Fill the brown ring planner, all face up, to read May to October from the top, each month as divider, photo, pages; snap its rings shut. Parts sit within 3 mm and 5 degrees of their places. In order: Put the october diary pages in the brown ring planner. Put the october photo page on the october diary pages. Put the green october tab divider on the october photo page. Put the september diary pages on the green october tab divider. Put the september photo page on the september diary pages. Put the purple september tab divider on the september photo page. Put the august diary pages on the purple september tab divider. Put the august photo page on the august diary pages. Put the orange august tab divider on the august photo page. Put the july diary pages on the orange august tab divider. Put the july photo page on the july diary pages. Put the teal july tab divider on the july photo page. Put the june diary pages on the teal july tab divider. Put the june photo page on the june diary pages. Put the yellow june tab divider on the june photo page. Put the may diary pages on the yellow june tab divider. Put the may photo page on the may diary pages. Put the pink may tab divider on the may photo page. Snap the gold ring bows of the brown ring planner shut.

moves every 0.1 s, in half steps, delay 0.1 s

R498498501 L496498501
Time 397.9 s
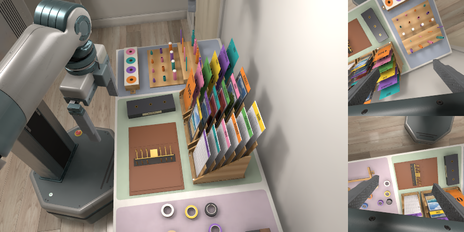C555 R450636342500600500520500598128e411582268 L512627452501600500519499598128e461573519

L483498523
L462498558
L441498590
L429498608
L425498613
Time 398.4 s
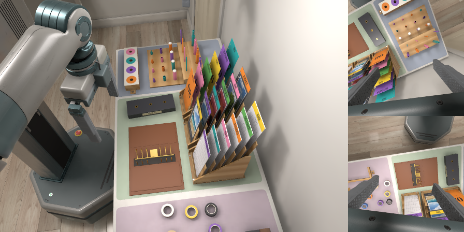C555 R450636342499600500520500598128e411582268 L504627463501600500519499598128e454575531

L426496611
L427496608e422520589
L427498608e419520584
L433498598
L445498581
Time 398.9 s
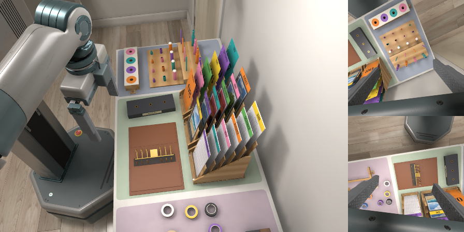C555 R450636342499600500520500598128e411582268 L490627486501600500519500598128e436580551

L462498553
L478498527
hold
hold
hold
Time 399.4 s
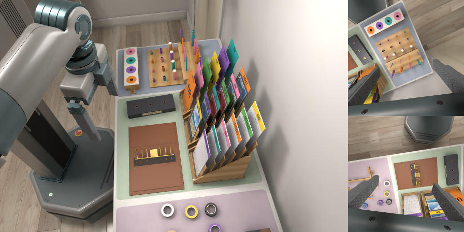C555 R450636342499600500520500598128e411582268 L485627493501600500519500598128e431582556

hold
hold
L498498501
L498496499
L496496499
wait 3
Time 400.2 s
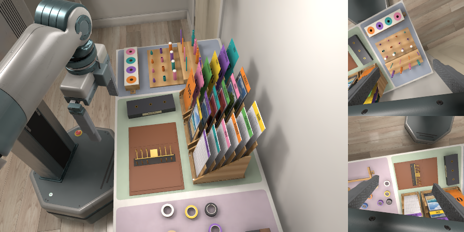C555 R450636342499600500520500598128e411582268 L485627493501600500519499598128e431582556

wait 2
R497500503502502499500
R497504511506506500500
R495506522511512501500
R496510530516518504500e502510499
R494510541518522506500e501508498
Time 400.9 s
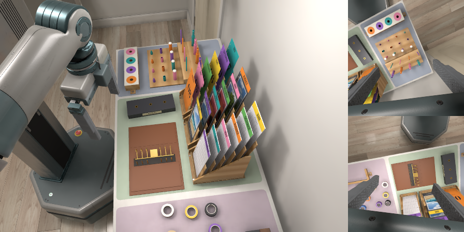C555 R450637345499600505525496597128e411583268 L485627493500600500519499598128e431582556

R495512551523528508500e504510501
R496510561527534509500e504514501
R496510571532540512500e504520499
R496506578537546515500e501524498
R498504585541550520500e501522498
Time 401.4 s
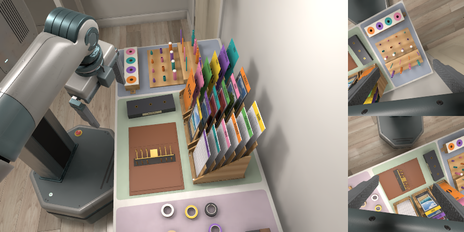C555 R449640358495597524549481585128e412586268 L485627493500600500519499598128e431582556

R499498591542556526500e501524496
R504492594546560531500e501526498
R507484597547566537500e501532496
R515474597551570542500e498532494
R523466595553574550500e498534494
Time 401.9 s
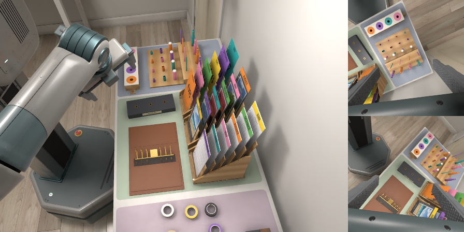C555 R451638378493582556584475548128e412591267 L485627493500600500519499598128e431582556

R532458591554576556500e498536494
R543452584556578564500e502536499
R553446575558578569500e499538496
R566444563559578575500
R579442547562578579500
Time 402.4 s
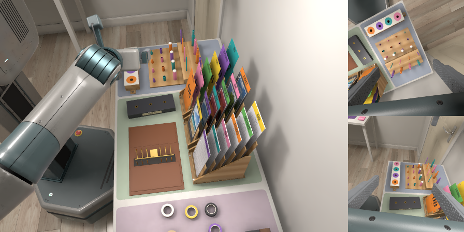C555 R460629395502552585599512490128e412597267 L485627493500600500519499598128e431582556

R591444532563578583500
R599448513566576586500
R607452496569574589500
R611460481574570590500
R615470467576568590500
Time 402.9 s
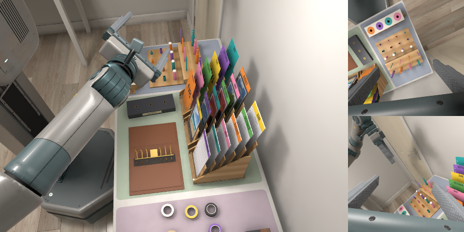C555 R481619399530518594556576467128e411603266 L485627493501600500519499598128e431582556

R616480453577564587500
R615490443578562585500e501550504
R608502432582558582500e505548509
R600512426583556579500e504540507
R593522421582554575500e507540511
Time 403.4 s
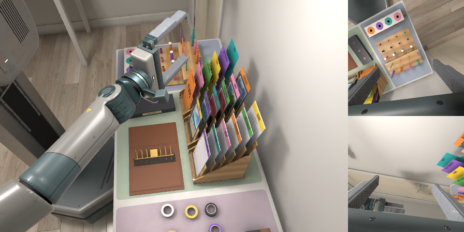C555 R505618387564498577491599510128e411612267 L485627493500600500519499598128e431582556

R584534418581552570500e507540513
R574546418580550566500e507540513
R563552417576548560500e508538514
R551560420573546555500e508536514
R542564425567544549500e508534514
